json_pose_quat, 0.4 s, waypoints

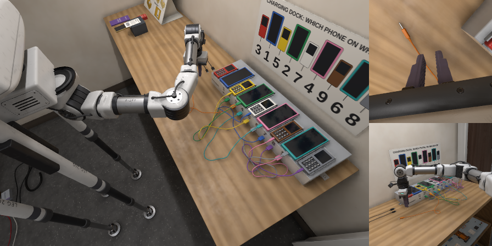R 773 104 76, 0 0 -100, 76 -65 0, 19. Base. Camera 458 -583 737, 15 55 -82, 89 -44 -13
{"arm": {"position": [0.773, 0.104, 0.076], "rotation": [0.002, 0.908, 0.419, 0.001], "gripper": 0.019}, "base": [0.000, 0.000, 0.000]}

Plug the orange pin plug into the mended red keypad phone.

{"arm": {"position": [0.760, 0.161, 0.044], "rotation": [-0.002, 0.861, 0.509, 0.002]}}
